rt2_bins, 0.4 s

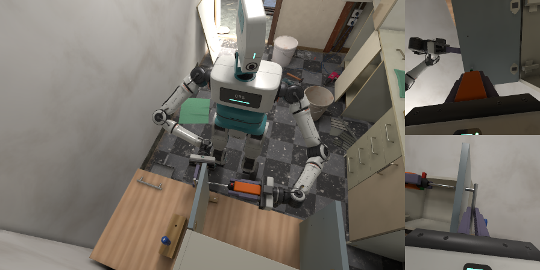R 571 -87 259, 95 15 26, 16 -99 0, 11. L 557 73 326, 12 -99 1, 99 12 0, 42. Base. Camera 877 104 1187, -51 -23 -83, -32 94 -6

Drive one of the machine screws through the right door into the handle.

0 126 128 127 128 128 128 255 128 128 128 128 128 128 191 128 128 128
